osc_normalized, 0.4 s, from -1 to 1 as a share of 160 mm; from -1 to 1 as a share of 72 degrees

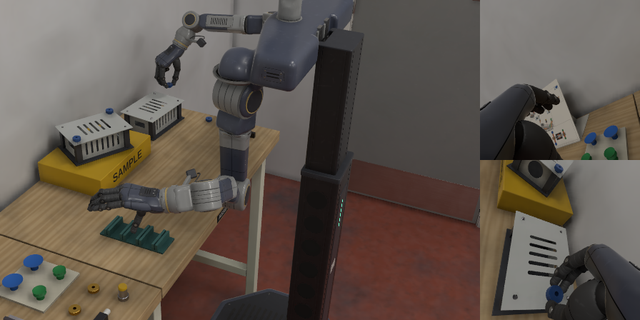R 573 -323 997, 0 0 -100, 54 84 0, 17, tips 16 29 124, 24 62 125, 7 61 125, -10 42 56, -22 42 51. L 264 518 1076, 60 21 -77, -72 -26 -64, 96, tips 15 12 123, 21 -106 124, 4 -106 125, -13 -107 122, -28 -104 102. Base. Camera -450 1527 2009, 31 -79 -54, -92 -39 4

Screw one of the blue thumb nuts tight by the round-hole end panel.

[-0.001, -0.002, 0.000, 0.000, 0.000, 0.000, 0.95, 0.000, 0.000, 0.000, 0.000, 0.000, 0.000, 0.000, 0.000, 0.000, 0.000, 0.000, 0.000, 0.000, 0.000, 0.000, -0.002, -0.002, 0.001, 0.000, 0.000, 0.000, -1.00, 0.000, 0.000, 0.000, 0.000, 0.000, 0.000, 0.000, 0.000, 0.000, 0.000, 0.000, 0.000, 0.000, 0.000, 0.000, 0.381, -0.016, 0.001]
